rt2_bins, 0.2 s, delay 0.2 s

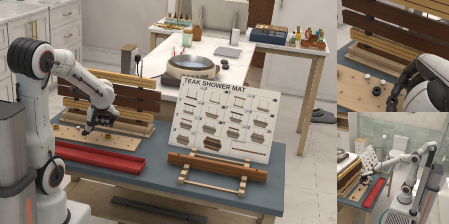R 533 64 56, 0 34 -94, 100 1 0, 7, tips 25 46 154, 26 84 157, 9 63 90, -14 60 80, -31 59 72. Base. Camera -881 -625 856, 88 23 -41, 28 -96 7

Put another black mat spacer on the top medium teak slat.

0 142 143 161 128 128 128 255 128 128 128 128 128 128 128 128 128 128 128 128 128 128 128 128 128 128
